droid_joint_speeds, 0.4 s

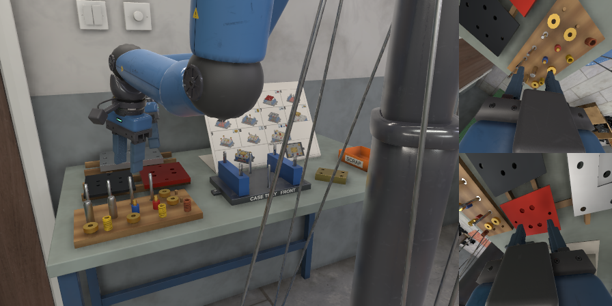R joints 3 22 65 8 -97 -35, 524 -212 114, -17 15 -97, 51 -83 -22, 47. L joints -31 3 96 -3 -89 -72, 440 13 141, 18 -4 -98, -96 22 -19, 46. Torso joints 845. Base. Camera -25 558 384, 35 -88 -31, -93 -36 -1

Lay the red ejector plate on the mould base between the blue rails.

[0.12, 0.11, -0.36, 0.05, 0.24, -0.60, 0.50, -0.29, 0.26, -0.41, 0.06, 0.23, -0.37, 0.51, 0.000, 0.000, 0.000, 0.000]
